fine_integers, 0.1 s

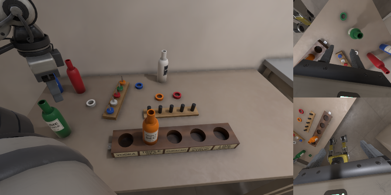R 371 -159 1302, 0 0 -100, 0 -100 0, 110. L 194 437 1023, -9 1 -100, 27 96 -1, 52. Base. Head 36 45. Camera 106 48 1300, 57 42 -71, 59 -81 0
37104,-15892,130225,-31403,6,15,11000,19388,43673,102335,-4098,-30258,-45,5182,0,0,0,6295,7853

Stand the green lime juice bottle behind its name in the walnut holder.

37110,-15902,130240,-31409,4,3,11000,16687,48822,101240,-3911,-30904,-14,5182,-1,-1,-3,6270,7838
